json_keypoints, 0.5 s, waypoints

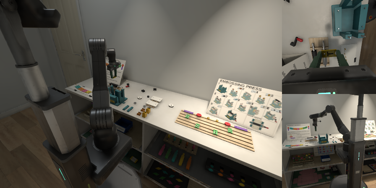R 562 366 190, 0 0 -100, -100 -1 0, 45. Base. Camera -310 -474 654, 75 45 -49, 52 -85 1
{"arm": {"points": [562.8, 365.3, 310.0, 594.7, 365.9, 189.8, 529.8, 365.4, 190.1]}, "base": [0.0, 0.0, 0.000]}

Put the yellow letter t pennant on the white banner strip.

{"arm": {"points": [477.9, 498.8, 223.8, 504.7, 499.6, 103.6, 449.8, 499.1, 103.9]}, "base": [0.0, -0.2, 0.000]}
